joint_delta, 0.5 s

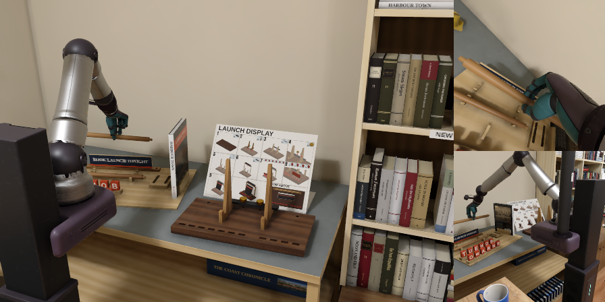R joints -22 45 5 79 -29 21 36, 659 278 210, 2 2 -100, 97 22 2, 14, tips 15 31 124, 23 61 125, 7 60 125, -10 41 57, -21 40 52. Torso joints 795. Base. Camera -788 -826 802, 86 35 -36, 38 -93 -1

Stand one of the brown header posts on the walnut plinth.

R644308592635578531392486t502521492i498490496m499488494r500502499l500501499 B500500500
